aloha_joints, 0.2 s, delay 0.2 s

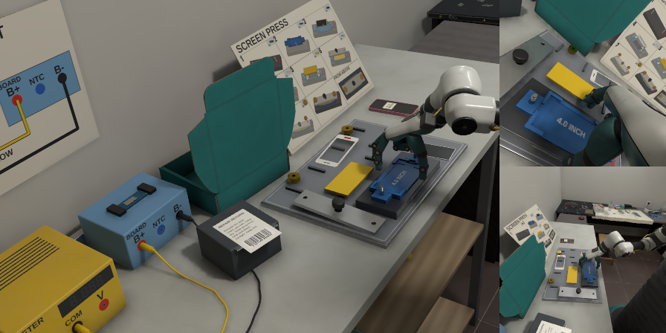R joints -15 22 116 4 -66 32, 374 -340 55, 2 4 -100, 94 -34 1, 84, tips 15 -1 124, 24 94 125, 7 101 125, -10 41 63, -22 39 58. Torso joints 444. Base. Camera 281 760 771, 31 -79 -53, -95 -29 -12
[-0.261, 0.377, 2.023, 0.066, -1.148, 0.567, 0.87, 0.015, -0.001, 0.124, 0.024, 0.094, 0.125, 0.007, 0.101, 0.125, -0.010, 0.041, 0.063, -0.022, 0.039, 0.058, 0.444, 0.000, 0.000, 0.000]

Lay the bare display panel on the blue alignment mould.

[-0.247, 0.387, 2.090, 0.055, -1.238, 0.563, 0.84, 0.015, -0.002, 0.124, 0.024, 0.094, 0.125, 0.006, 0.095, 0.125, -0.010, 0.041, 0.065, -0.022, 0.039, 0.058, 0.444, 0.000, 0.000, 0.000]
